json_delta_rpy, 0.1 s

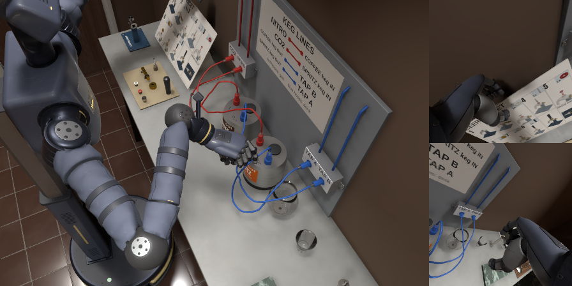R 496 -324 1298, 23 -19 -95, 87 -39 29, 41, tips 15 8 124, 15 85 125, 6 44 74, -10 40 67, -21 39 60. L 584 571 1193, -16 -3 -99, -97 -18 16, 37, tips 15 -21 124, 21 -73 125, 4 -73 126, -12 -74 122, -28 -76 109. Base. Camera 276 -844 2180, 15 55 -82, 96 -27 0

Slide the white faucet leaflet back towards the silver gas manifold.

{"left": {"position": {"x": 2.0, "y": 0.6, "z": -5.1}}}
